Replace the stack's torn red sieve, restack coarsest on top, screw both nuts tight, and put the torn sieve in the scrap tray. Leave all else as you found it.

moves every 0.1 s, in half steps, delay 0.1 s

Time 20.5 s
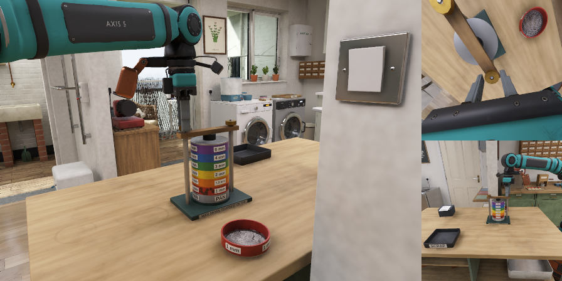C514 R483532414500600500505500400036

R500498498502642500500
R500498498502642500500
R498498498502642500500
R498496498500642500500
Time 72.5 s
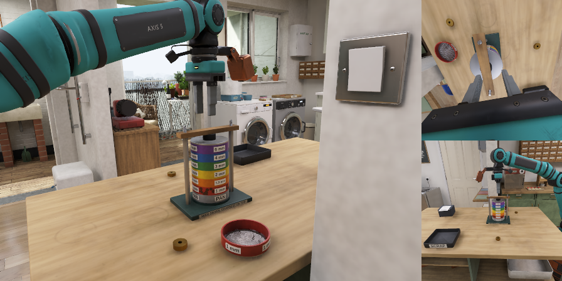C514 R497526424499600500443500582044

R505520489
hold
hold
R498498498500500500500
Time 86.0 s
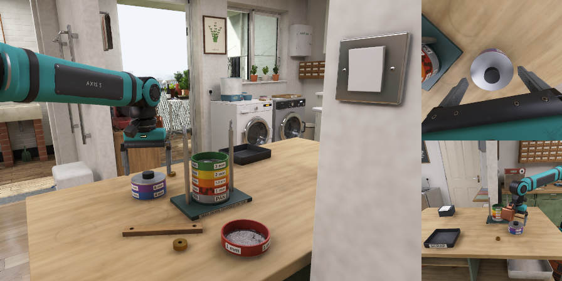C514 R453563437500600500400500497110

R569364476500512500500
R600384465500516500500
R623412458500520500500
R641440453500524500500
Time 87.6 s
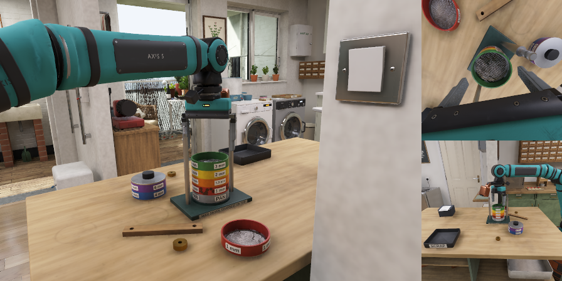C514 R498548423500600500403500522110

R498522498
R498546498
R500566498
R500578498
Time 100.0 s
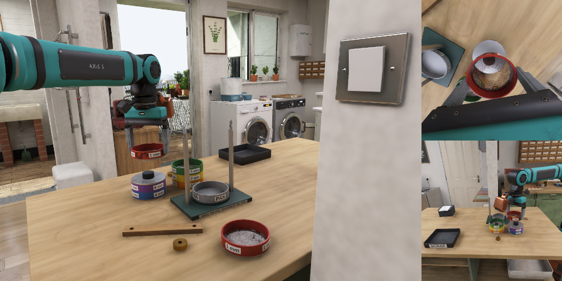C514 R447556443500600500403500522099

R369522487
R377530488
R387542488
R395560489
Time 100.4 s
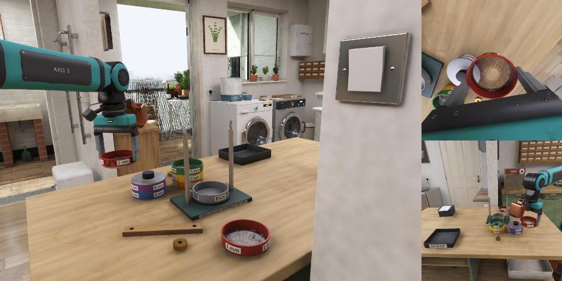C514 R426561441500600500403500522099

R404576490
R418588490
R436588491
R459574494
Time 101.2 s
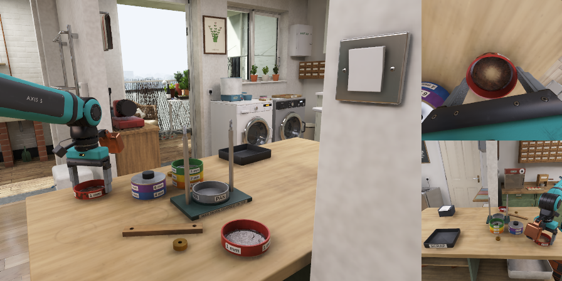C514 R409582440500600500403500522099

hold
hold
R500496498500500500511
hold
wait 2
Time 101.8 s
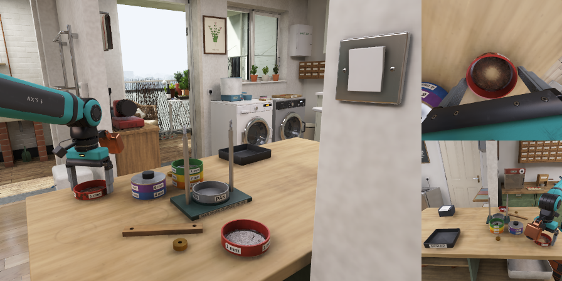C514 R409582440500600500403500522110

R502490498
R502480498
R502456498
R501426496
R514400488
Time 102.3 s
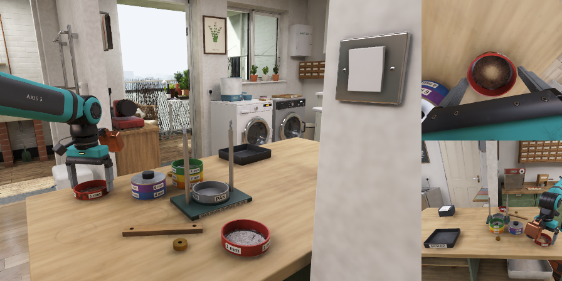C514 R409579440500600500403500522110

R537384474500496500500
R565386458500494500500
R591398442500490500500
R609414430500488500500
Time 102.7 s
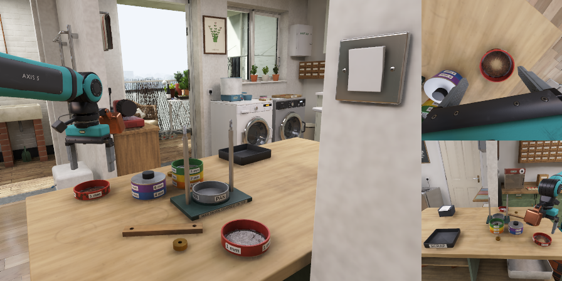C514 R416561436500600500402500520110

R622432422500488500500
R628442419500486500500
R630448419500486498500
R629450417500486498500
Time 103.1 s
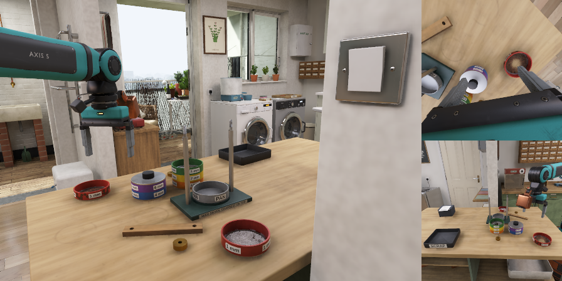C514 R436549423499600500401499513110

R631452416500488498500
R631450416500488500500
R631450416500486500500
R630452419500486498500
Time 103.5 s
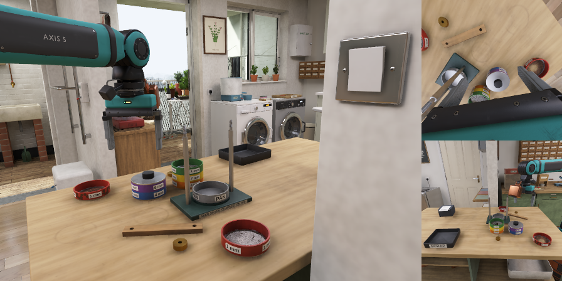C514 R457542410499600500400499506110

R631458416500486498500
R631464416500486498500
R633474414498486498500
R631494416498486498500
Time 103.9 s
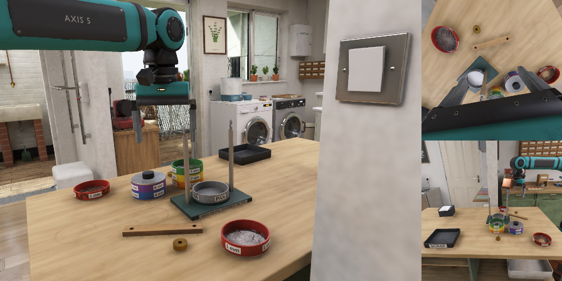C514 R479535396499600501400499497110

R630518419500488498500
R618550424500488500500
R604582434500490500500
R587610445500490498500
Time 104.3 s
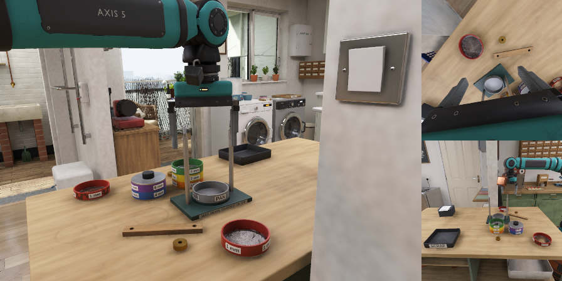C514 R500539383499600501401499490110

R574630453498492498500
R559630461500494498500
R542622472
R525600480500498498500
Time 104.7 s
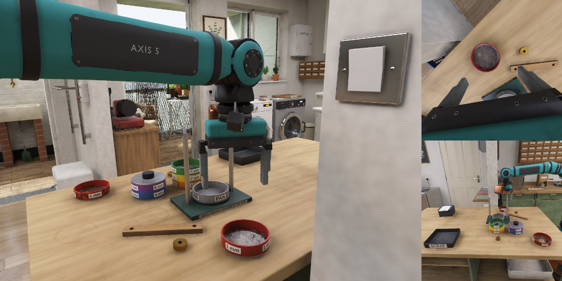C514 R513560376499600500401499485110

R511572490
R503544495
hold
R498506498
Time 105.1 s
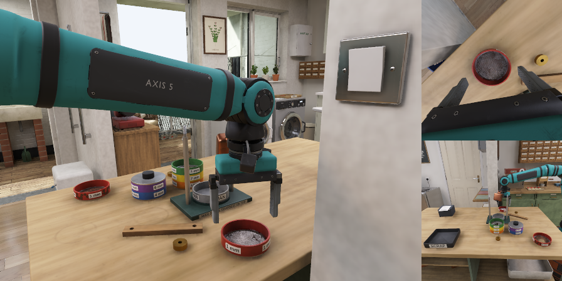C514 R515572374500600500401500485110

hold
hold
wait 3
R496498503
hold
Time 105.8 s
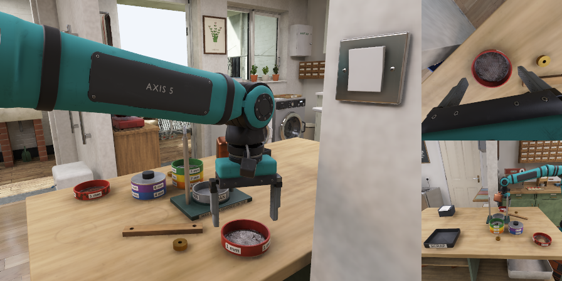C514 R515573374500600500401500485110

hold
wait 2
R500504498
R500516498
R499534496
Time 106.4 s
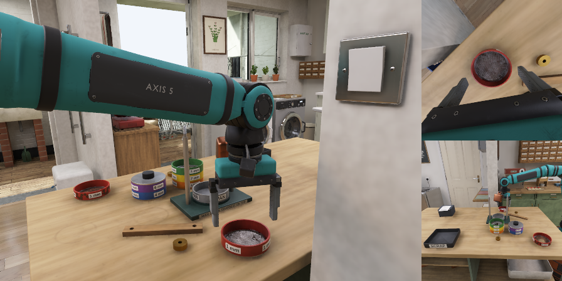C514 R515573374500600500401500485110

R497546496
R498544498
R498534498
R498518500
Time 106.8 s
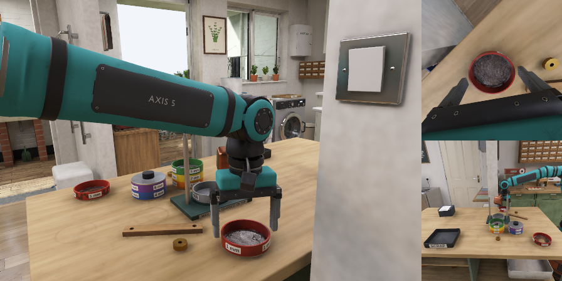C514 R515581374500600500401500485110

hold
R498500500
R498498498500500500460
R498498498500500500460
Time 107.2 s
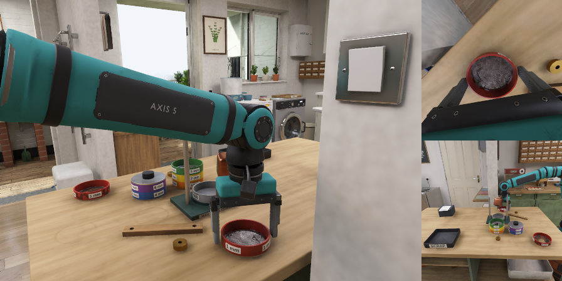C514 R515582374500600500401500485109

R498498498500500500460
R498498500500500500490
R498498500500500500490
R498498500500500500490
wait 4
R496484503500502500500
R497468508500504500500
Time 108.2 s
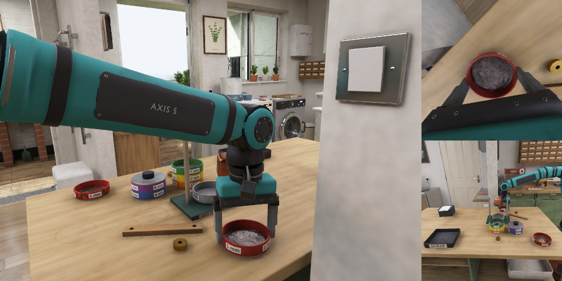C514 R515582374500600500401500485099

R495438519500508500500
R494410529500512500500
R491386538500516500500
R492372542500518500500
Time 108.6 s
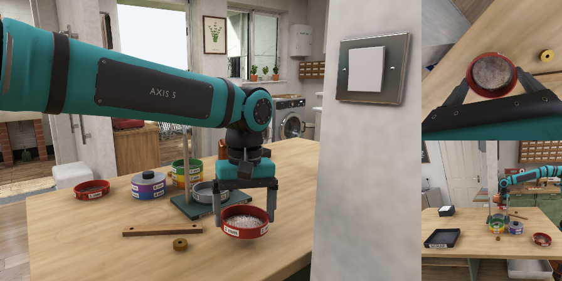C514 R515570378500600500400500491099

R492366544500518500500
R490366546500518500500
R490370556500522500500
R488378568500526500500
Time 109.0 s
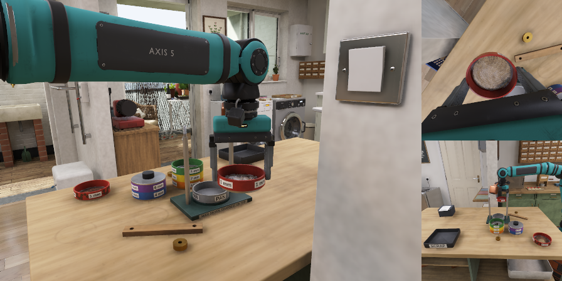C514 R514548386500600500400500502099

R482398587500532500500
R472418603500534500500
R458438611500526500500
R447452609500516500500
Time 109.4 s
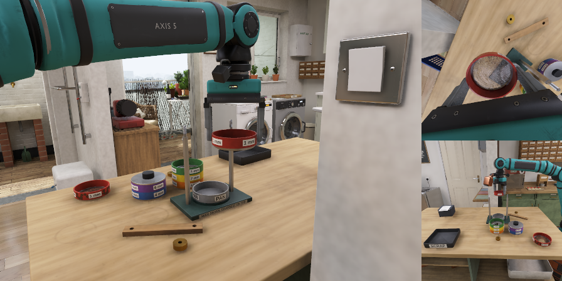C514 R510534402500600499402500520099

R445484593
R450520576
R462568556502500500500
R472602542
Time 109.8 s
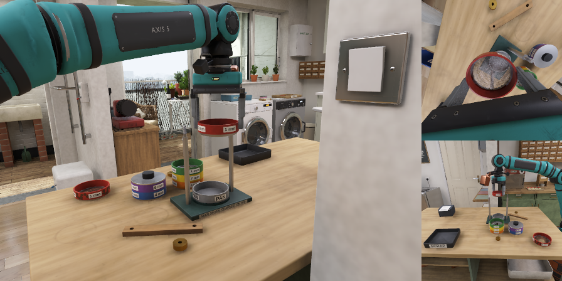C514 R502535416500600499403500523099

R478624531
R481632525
R485628520
R484618518
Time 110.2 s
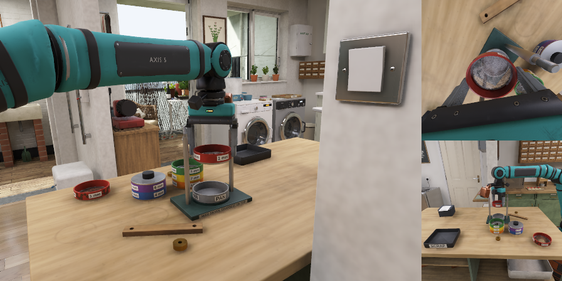C514 R499556421500600500403500523099

R488590514
R491562509
R496532503
R498512500
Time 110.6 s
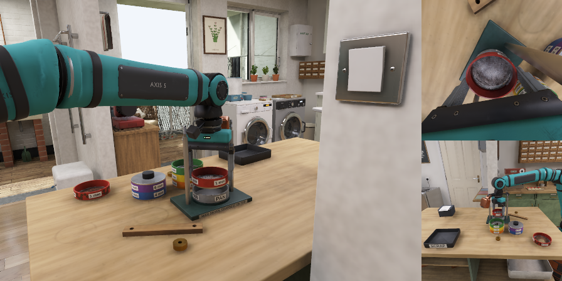C514 R498569423500600500403500522099

hold
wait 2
R500504498
R500510498
R500516498
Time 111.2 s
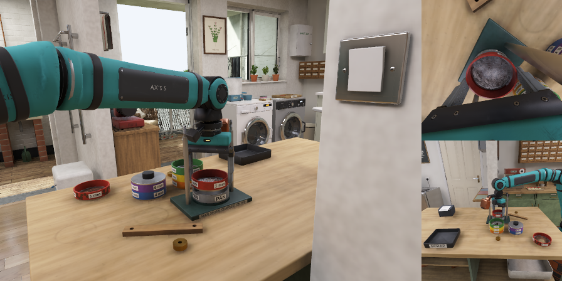C514 R498570423500600500403500522099

R498516500
R498512500
hold
R500500498
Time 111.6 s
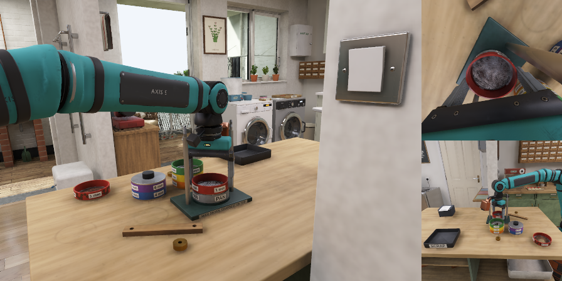C514 R498573423500600500403500522099

hold
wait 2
R498498498500500500511
hold
hold
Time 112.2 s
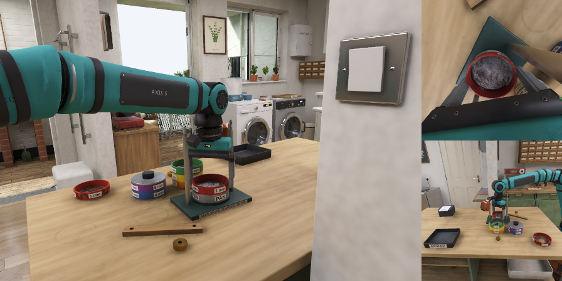C514 R498574423500600500403500522110

hold
R500496498
R500486498
R500470498
R498442500
R496416501
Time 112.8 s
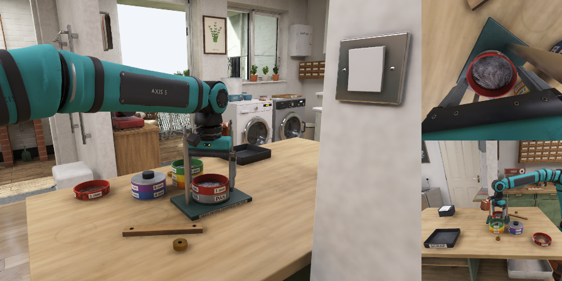C514 R498571423500600500403500522110

R482400503
R462402505
R429424514
R400450521
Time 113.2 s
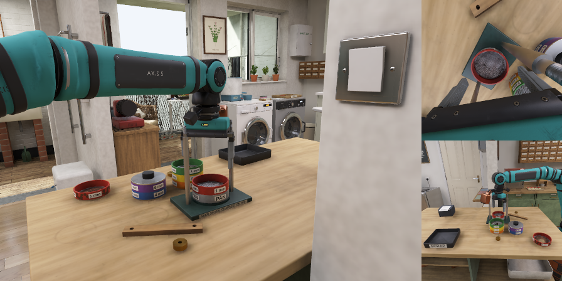C514 R495556424500600500403500522110

R375476528
R365494530
R376508536
R401510543
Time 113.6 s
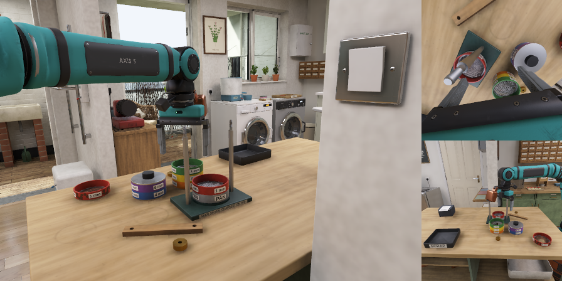C514 R475552429500600500403500522110

R448514556
R492512570
R539512585
R566512595
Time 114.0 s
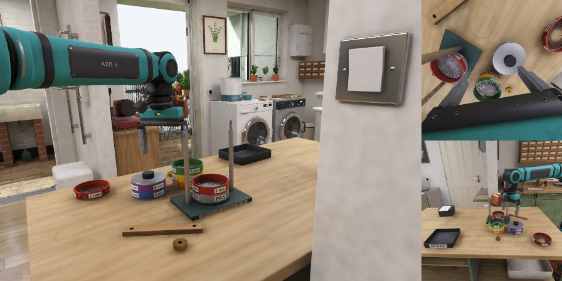C514 R467555438500600500403500522110

R573518588
R563524572
R541528545
R522526523
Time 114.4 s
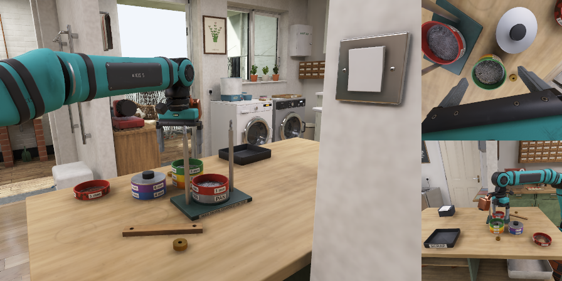C514 R478558453500600500403500523110

R509518507
hold
R502502498
hold
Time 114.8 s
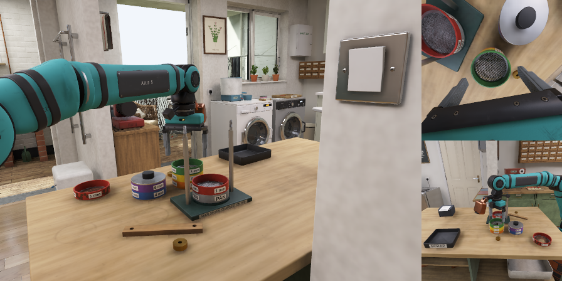C514 R479562455500600500403500522110

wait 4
R501496496
hold
hold
hold
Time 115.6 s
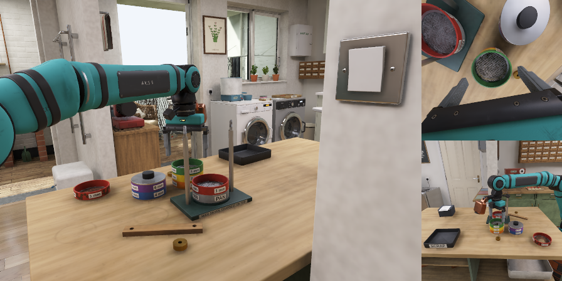C514 R480562455500600500403500522110

hold
R500510498
R500524498
R500548498
R500566498
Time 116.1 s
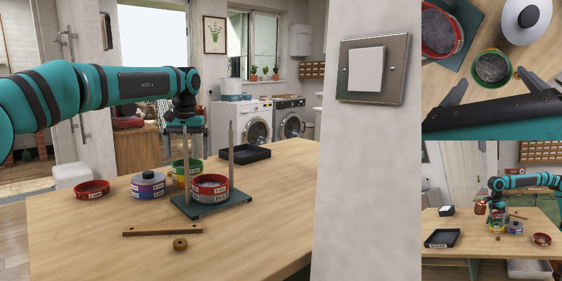C514 R480565455500600500403500522110

R500580498
R500582498
R500570498
R500550498
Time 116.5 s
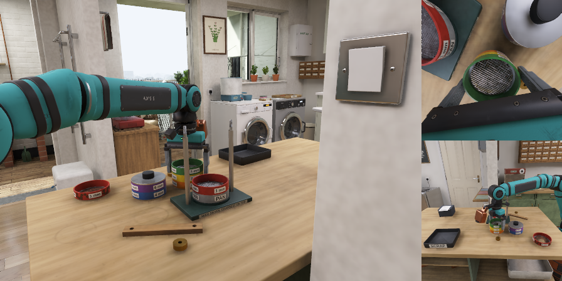C514 R480579455500600500403500522110

R500528498
hold
hold
hold
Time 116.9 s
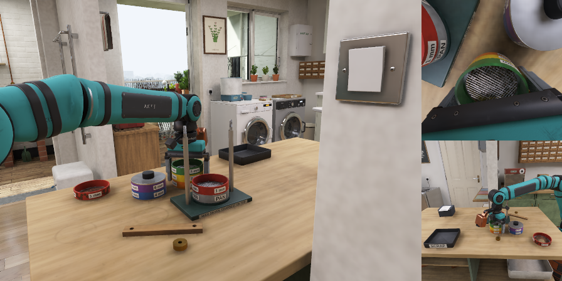C514 R480583455500600500403500522110

R500496498500500500460
R500496498500500500460
R500496498500500500460
R500496498500500500490
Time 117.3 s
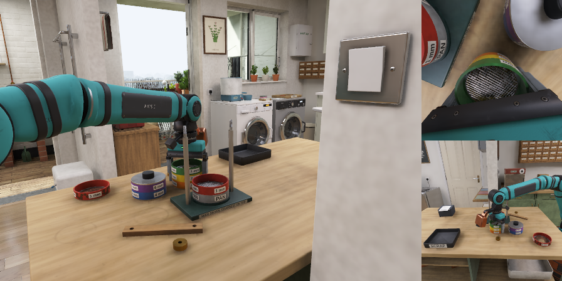C514 R480583455500600500403500522100

R500496498500500500490
R500496498500500500490
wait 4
R503484492
R506468487
R510438474
R515410463
R520386455
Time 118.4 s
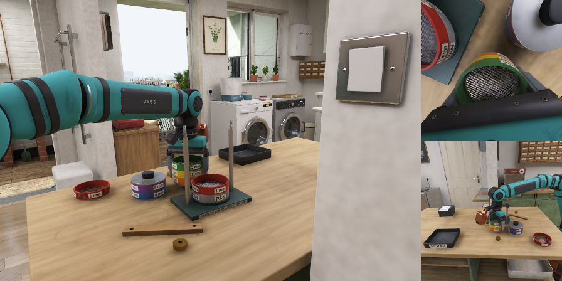C514 R481575452500600500403500522100

R523372450
R526368446
R528368445
R530370443
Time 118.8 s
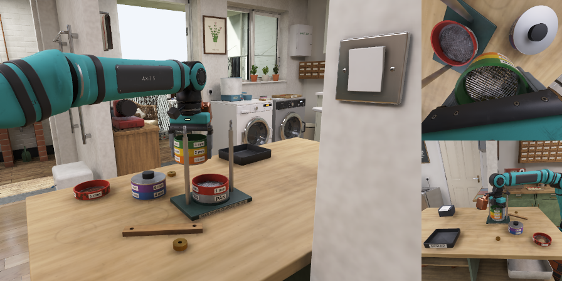C514 R485555443500600500403500522100

R532374443
R534394441
R534424443
R530476445
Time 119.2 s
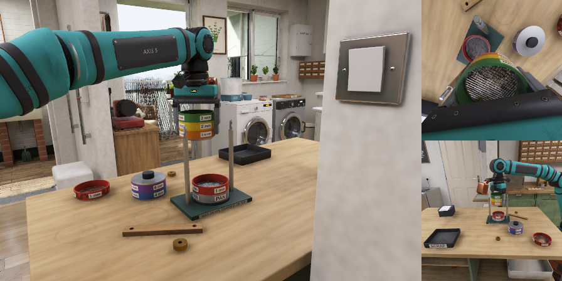C514 R491537434500600500403500522100

R529526449
R526576454
R524604458
R519616463
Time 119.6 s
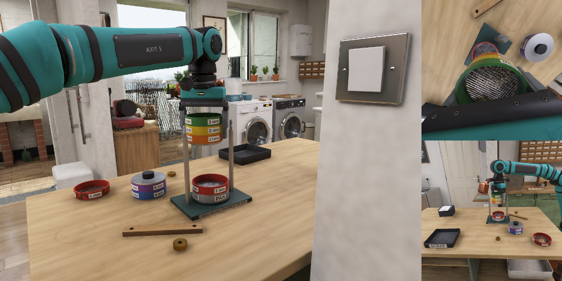C514 R496546427500600500403500522100

R514614472
R507590481
R505562489
R501532494
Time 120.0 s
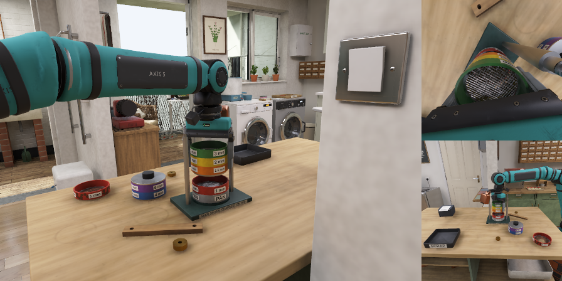C514 R498563423500600500403500522100

hold
hold
hold
R498502500
R498510500
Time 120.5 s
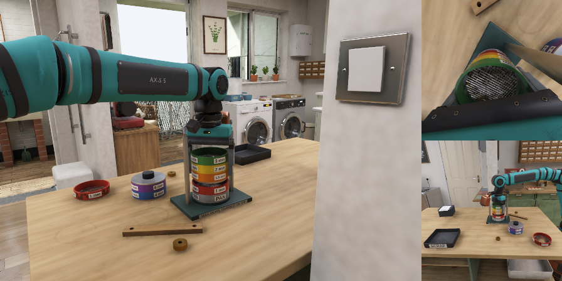C514 R498565423500600500403500522100

R498516500
R500516498
R500510498
hold
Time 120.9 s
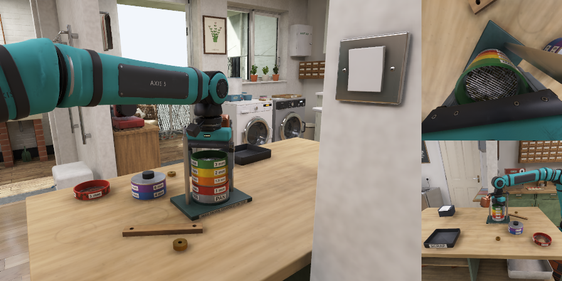C514 R498568423500600500403500522100

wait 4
R498498498
hold
hold
R498500500500500500510
hold
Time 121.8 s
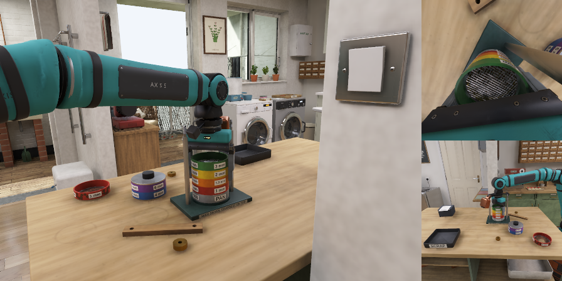C514 R498568423500600500403500522103

hold
hold
R498490498
R498478498
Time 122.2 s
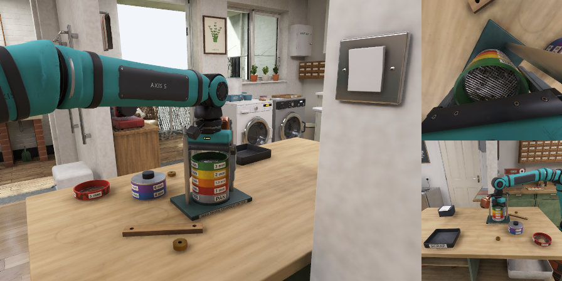C514 R498568423500600500403500522110

R498454498
R500424498
R498392498
R498366500
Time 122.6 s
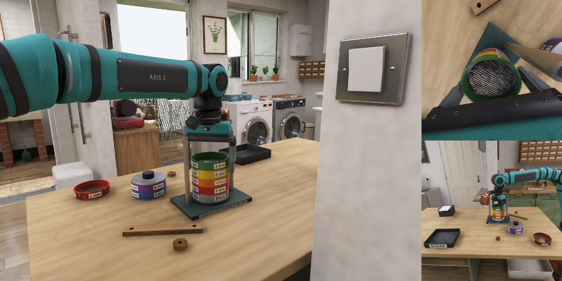C514 R498558423500600500403500522110

R491352509500498500500
R485346520500496500500
R478358529500494500500
R475376534500494500500
